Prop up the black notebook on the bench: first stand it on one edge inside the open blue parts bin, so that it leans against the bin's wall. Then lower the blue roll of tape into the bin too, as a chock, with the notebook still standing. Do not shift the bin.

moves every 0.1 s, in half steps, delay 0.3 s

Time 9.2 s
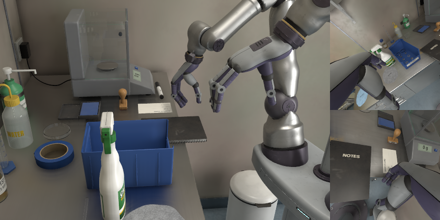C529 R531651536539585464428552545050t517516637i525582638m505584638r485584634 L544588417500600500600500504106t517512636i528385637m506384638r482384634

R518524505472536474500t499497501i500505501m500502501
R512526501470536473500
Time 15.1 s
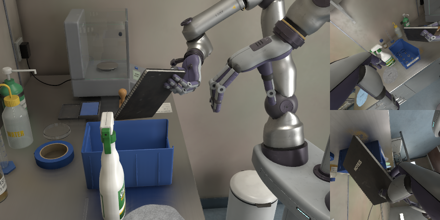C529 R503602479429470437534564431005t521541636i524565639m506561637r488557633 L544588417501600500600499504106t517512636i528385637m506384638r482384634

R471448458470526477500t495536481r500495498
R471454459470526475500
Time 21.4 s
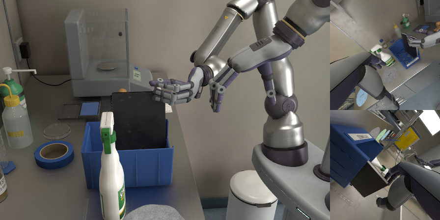C529 R498603472403486482517509402048t516519637i525583638m506584638r485584634 L544588417501600500600499504106t517512636i528385637m505384638r482384634

R454462520551492542500
R452472518551492542500
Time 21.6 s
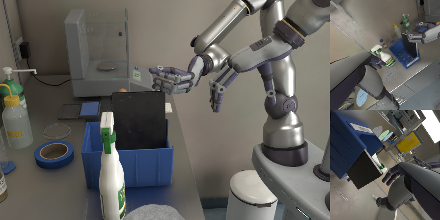C529 R496596473405479477517524404048t516519637i525583638m506584638r485584634 L544588417501600500600499504106t517512636i528385637m505384638r482384634

R455484516551490542500
R455492516551490544500
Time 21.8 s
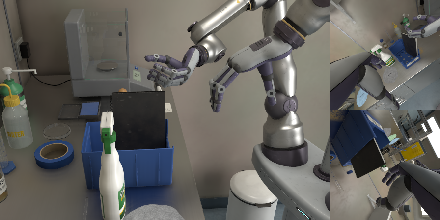C529 R492590475410468469515544412048t516519637i525583638m506584638r485584634 L544588417500600500600500504106t517512636i528385637m506384638r482384634

R453500514551490544500
R453504510551488544500
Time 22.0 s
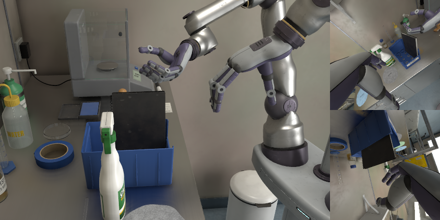C529 R487587476417461459509562422048t516519637i525583638m505584638r485584634 L544588417500600500600500504106t517512636i528385637m506384638r482384634

R453508508551488544500
R455512508549488544500
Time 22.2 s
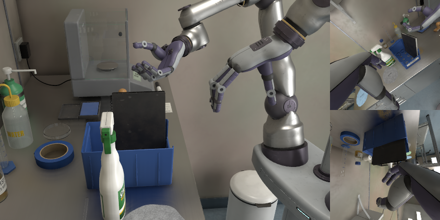C529 R482586478426457448501577436048t516519637i525583638m505584638r485584634 L544588417500600500600500504106t517512636i528385637m505384638r482384634

R457514507549486544500
R457516505549486544500
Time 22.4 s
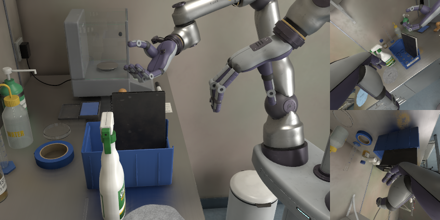C529 R477587478437457436489587452048t516519637i525583638m506584638r485584634 L544588417500600500600500504106t517512636i528385637m506384638r482384634

R460518503546484546500
R462520501546482546500
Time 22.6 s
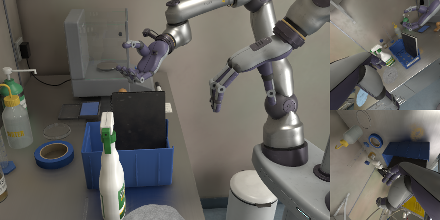C529 R473588479447460425476592467048t516519637i525583638m505584638r485584634 L544588417500600500600500504106t517512636i528385637m506384638r482384634

R462526501546482546500
R464528499544480546500
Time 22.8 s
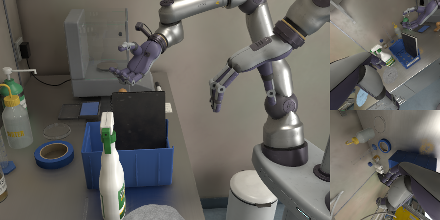C529 R469590479459467415462591483048t516519637i525583638m505584638r485584634 L544588417500600500600500504106t517512636i528385637m506384638r482384634

R464532499544478546500
R466532497544478546500
